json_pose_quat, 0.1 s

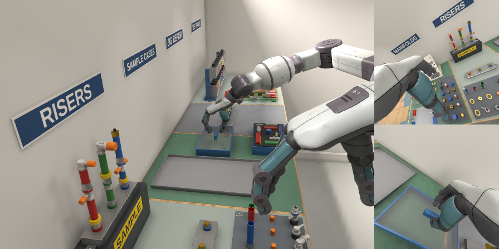R 714 -565 79, 4 -1 -100, 99 -14 4, 36, tips 22 30 153, 34 86 155, 9 86 154. L 584 419 445, 0 0 -100, -100 0 0, 119, tips 22 14 152, 30 -130 154, 6 -130 154. Base. Camera 723 761 714, 9 -91 -41, -100 -7 -6
{"right": {"position": [0.714, -0.565, 0.079], "rotation": [0.016, 0.755, 0.656, 0.013], "gripper": 0.036, "thumb": [0.022, 0.030, 0.153], "index": [0.034, 0.086, 0.155], "middle": [0.009, 0.086, 0.154]}, "left": {"position": [0.584, 0.419, 0.445], "rotation": [0.000, 0.707, -0.707, 0.002], "gripper": 0.119, "thumb": [0.022, 0.014, 0.152], "index": [0.030, -0.130, 0.154], "middle": [0.006, -0.130, 0.154]}, "base": [0.000, 0.000, 0.000]}

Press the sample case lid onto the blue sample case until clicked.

{"right": {"position": [0.714, -0.563, 0.063], "rotation": [0.016, 0.754, 0.656, 0.014]}, "left": {"position": [0.584, 0.418, 0.445]}}
